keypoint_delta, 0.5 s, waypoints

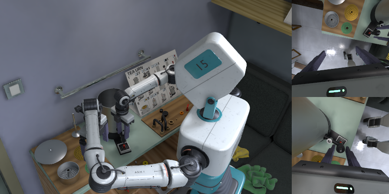R -104 1254 1152, 0 100 0, 72 0 -70, 45. L -205 1093 912, 0 100 0, 51 0 86, 128. Base. Camera 1384, 1 65 76, 100 -1 0

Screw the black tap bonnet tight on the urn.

R500501500482500448518500552 B500500500
